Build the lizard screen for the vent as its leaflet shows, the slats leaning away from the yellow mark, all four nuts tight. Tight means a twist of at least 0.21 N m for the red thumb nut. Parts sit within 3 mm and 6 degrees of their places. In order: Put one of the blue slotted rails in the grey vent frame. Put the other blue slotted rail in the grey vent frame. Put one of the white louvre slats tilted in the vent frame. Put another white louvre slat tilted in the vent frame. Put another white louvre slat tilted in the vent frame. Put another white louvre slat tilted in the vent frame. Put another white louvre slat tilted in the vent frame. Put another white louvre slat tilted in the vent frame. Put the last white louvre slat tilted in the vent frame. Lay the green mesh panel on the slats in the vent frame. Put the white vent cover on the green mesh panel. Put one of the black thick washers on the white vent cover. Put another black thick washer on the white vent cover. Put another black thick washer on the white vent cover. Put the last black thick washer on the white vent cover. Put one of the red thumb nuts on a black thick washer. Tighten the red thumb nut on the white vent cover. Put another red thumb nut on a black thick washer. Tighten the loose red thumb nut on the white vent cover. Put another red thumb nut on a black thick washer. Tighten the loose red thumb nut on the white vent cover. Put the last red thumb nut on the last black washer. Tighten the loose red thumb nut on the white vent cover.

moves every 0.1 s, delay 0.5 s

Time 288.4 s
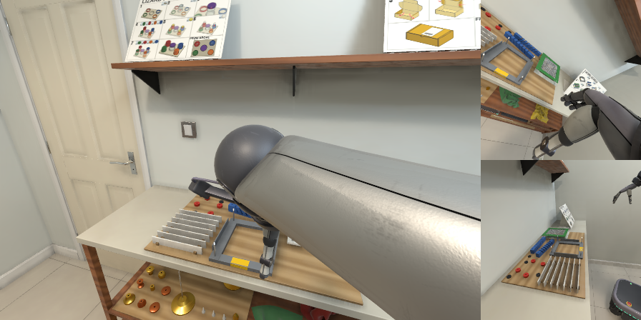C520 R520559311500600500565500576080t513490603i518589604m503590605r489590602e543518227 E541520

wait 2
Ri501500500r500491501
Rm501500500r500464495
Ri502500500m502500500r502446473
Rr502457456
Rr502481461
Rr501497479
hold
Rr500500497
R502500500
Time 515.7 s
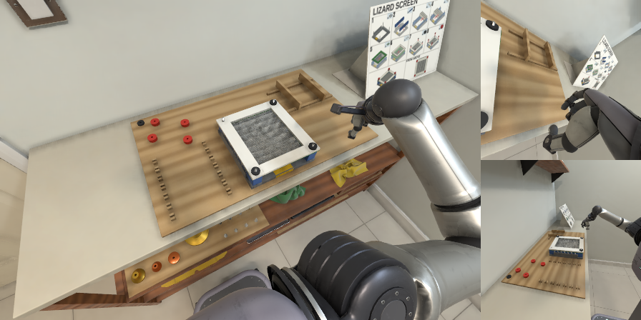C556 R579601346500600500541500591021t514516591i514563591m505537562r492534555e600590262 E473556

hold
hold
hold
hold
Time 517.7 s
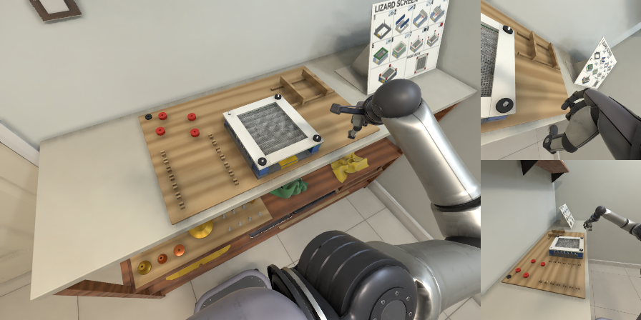C556 R580600346500600501541499591021t514516591i514563591m505537562r492534555e604590266 E473556

hold
hold
hold
hold
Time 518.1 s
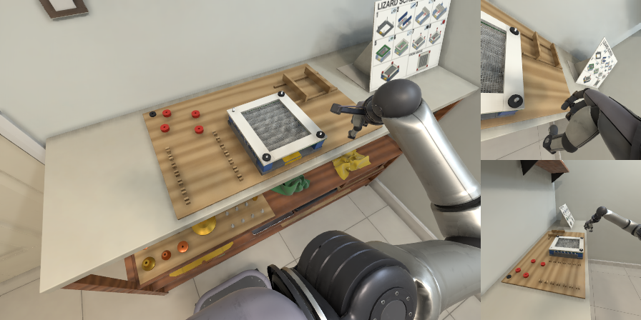C556 R579601346500600500541500591021t514516591i514563591m505537562r492534555e602590264 E473556

B500496500
B499484500
B499471500
B498466500
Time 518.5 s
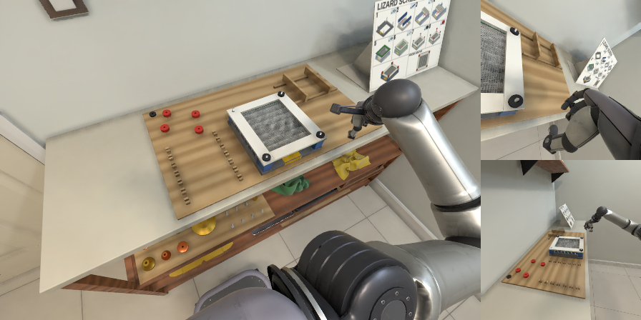C556 R579601346500600500541500591021t514516591i514563591m505537562r492534555e603590265 E473556

B499473500
hold
hold
hold
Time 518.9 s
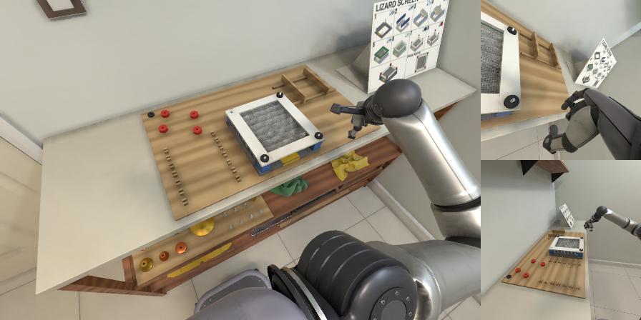C556 R580600346500600500541499591021t514516591i514563591m505537562r492534555e603590265 E473556

hold
hold
hold
hold
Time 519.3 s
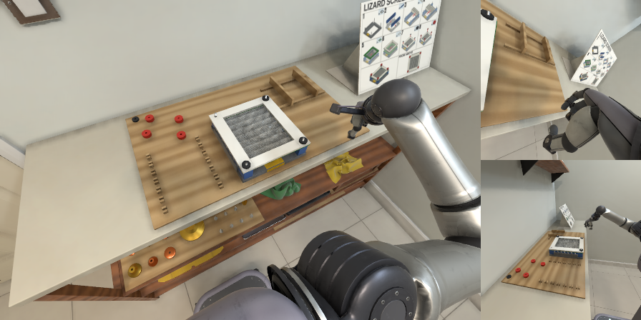C556 R578601346500600500541500591021t514516591i514563591m505537562r492534555e602589264 E473556

hold
hold
hold
B499502500
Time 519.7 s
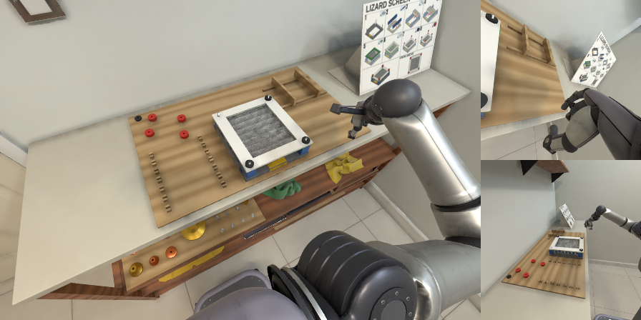C556 R579601346500600500541500591021t514516591i514563591m505537562r492534555e602590264 E473556

B495511500
B488525500
B481538500
B477545500
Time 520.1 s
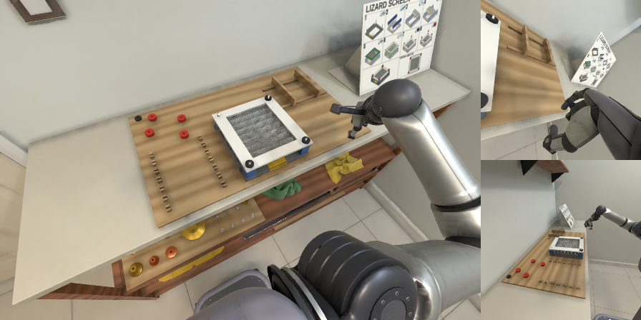C556 R579601346500600500541500591021t514516591i514563591m505537562r492534555e603590265 E473556

B477544500
B481537500
B488524500
hold
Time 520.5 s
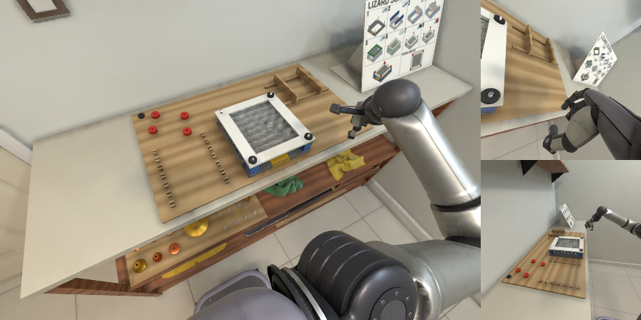C556 R578601345500600500541500591021t514516591i514563591m505537562r492534555e602589263 E473556

hold
hold
hold
hold
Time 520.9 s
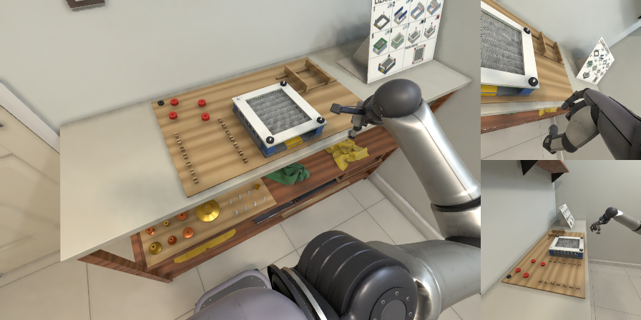C556 R580600347500600501541499591021t514516591i514563591m505537562r492534555e604590266 E473556

hold
hold
hold
hold
